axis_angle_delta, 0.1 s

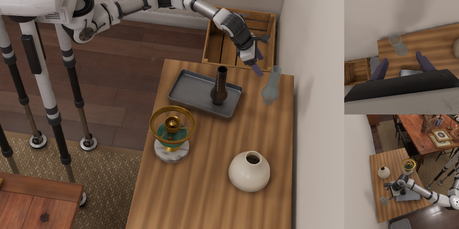R 921 -52 214, 55 -3 -83, -5 -100 0, 74. Camera 656 -1357 1595, -3 60 -80, 100 7 2

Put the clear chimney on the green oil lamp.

position: 3.3 0.4 0.7; rotation: -0.10 -0.59 0.80 1.9
